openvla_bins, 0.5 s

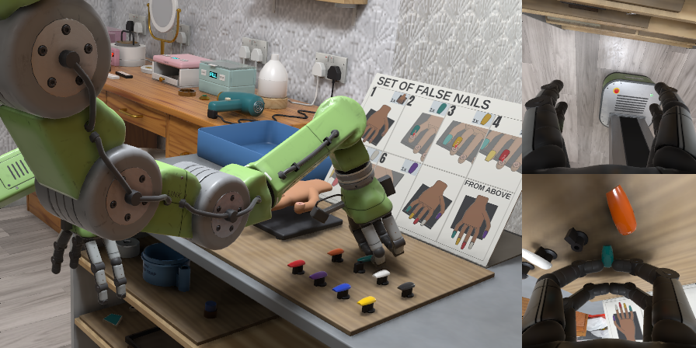R 208 139 1197, 35 86 38, -24 -31 92, 9, tips 18 -14 131, 18 11 131, -18 6 130, -18 -6 130. L -306 184 1245, -7 96 29, 72 25 -65, 126, tips 18 74 147, 18 -74 147, -18 -74 147, -18 74 147. Base. Camera 1246, 7 -95 -29

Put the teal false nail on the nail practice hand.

129 115 124 128 128 128 0 128 128 128 128 129 128 128 128 128 128 128 128 128 128 128 128 128 128 255 128 128 128 128 128 128 128 128 128 128 128 128 128 128 128
